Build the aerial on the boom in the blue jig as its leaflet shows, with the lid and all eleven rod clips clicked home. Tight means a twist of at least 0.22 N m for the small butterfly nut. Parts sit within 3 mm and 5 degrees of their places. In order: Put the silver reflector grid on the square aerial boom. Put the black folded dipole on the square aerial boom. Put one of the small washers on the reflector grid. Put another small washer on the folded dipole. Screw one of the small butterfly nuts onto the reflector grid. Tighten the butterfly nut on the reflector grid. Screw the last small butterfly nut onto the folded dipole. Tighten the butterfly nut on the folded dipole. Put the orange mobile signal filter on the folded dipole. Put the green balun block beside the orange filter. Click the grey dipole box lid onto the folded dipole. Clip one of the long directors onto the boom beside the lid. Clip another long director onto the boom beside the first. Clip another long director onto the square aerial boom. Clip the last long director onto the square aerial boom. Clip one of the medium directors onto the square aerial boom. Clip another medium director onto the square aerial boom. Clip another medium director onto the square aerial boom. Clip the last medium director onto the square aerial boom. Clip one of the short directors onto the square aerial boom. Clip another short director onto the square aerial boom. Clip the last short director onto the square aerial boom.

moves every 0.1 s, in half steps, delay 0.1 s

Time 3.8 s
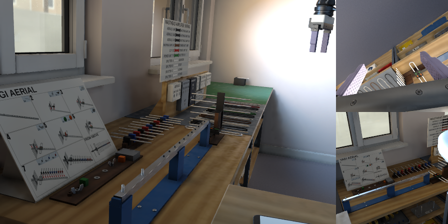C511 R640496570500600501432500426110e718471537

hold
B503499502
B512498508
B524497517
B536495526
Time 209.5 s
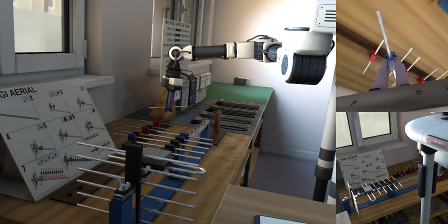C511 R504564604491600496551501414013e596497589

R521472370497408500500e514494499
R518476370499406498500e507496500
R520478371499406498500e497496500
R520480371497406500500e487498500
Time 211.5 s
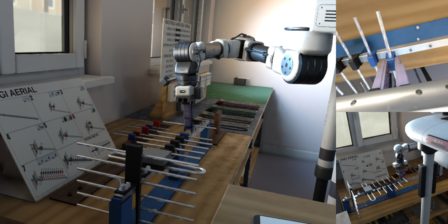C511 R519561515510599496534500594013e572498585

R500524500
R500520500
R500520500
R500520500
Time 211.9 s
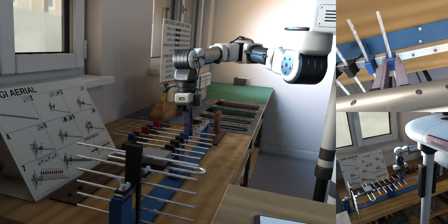C511 R519566515510599496534500594013e572500585

R500522500
R500522500
hold
R500522500
hold
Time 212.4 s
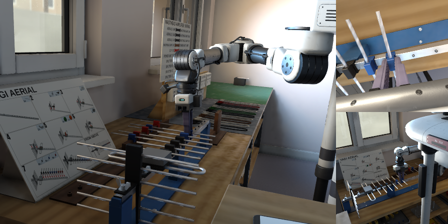C511 R519567515509600497535500594013e571501585

hold
R500514500
R500506500500500500513
hold
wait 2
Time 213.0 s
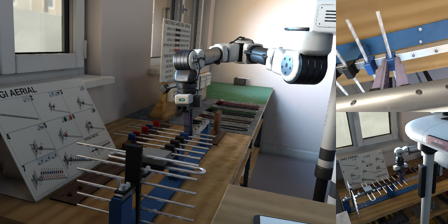C511 R519567515509600497535500594018e572501585

R500498500
hold
hold
hold
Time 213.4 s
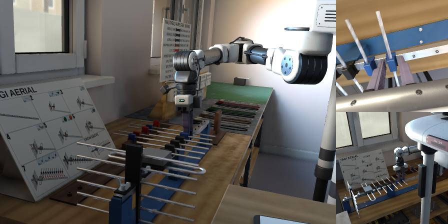C511 R519567515509600497535500594026e571501585

R500482500
R498464501
R490456510
R476460521500500503503
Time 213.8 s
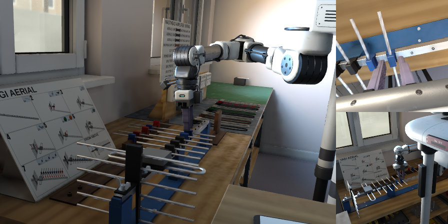C511 R519562515509600497534500594026e572499585

R453472544501500504500
R433486564502500503500
R419502578502500503500e492510499
R411514581501500504500e482520496
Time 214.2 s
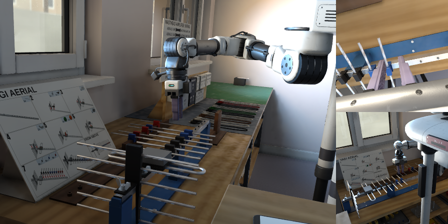C511 R508557525507600497534500594029e573496585

R411524584501500504500
R411530584502500506500
R412538583
R413542580504498505500
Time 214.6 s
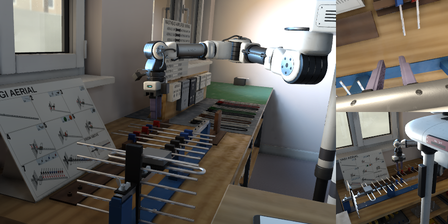C511 R489562542504600498535501594029e568500584

R419548575504498505500
R428550568502500506500
R446550551502500506500
R466544531504500505500
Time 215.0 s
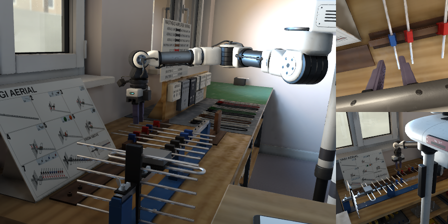C511 R473572557502600499534501594029e560505580

R483528513
hold
hold
hold
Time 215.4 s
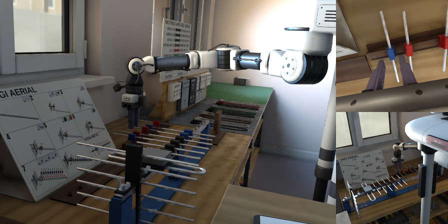C511 R470577560501600500534500594029e557508579

R496522501500500503500
R491542502
R493548500
R498538501
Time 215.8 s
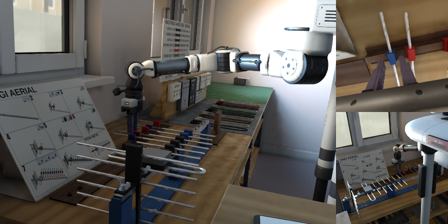C511 R469582560500600500534500594029e557510579

R500522500
R500508500
hold
hold
R500500500500500500471
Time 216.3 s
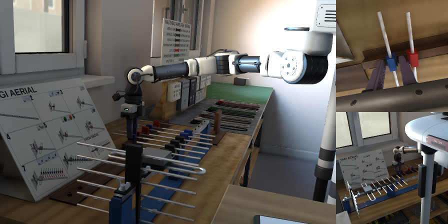C511 R469586560500600500534500594029e556513578

hold
hold
hold
hold
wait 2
